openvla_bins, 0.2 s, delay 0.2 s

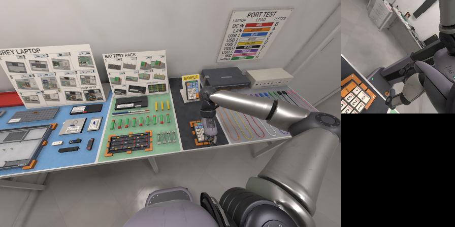R 173 109 529, 0 61 79, 15 78 -61, 30, tips 13 10 91, 13 69 91, 6 37 62, -9 34 55. Base. Head -8 52. Camera 617, 0 -61 -79

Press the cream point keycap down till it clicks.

done
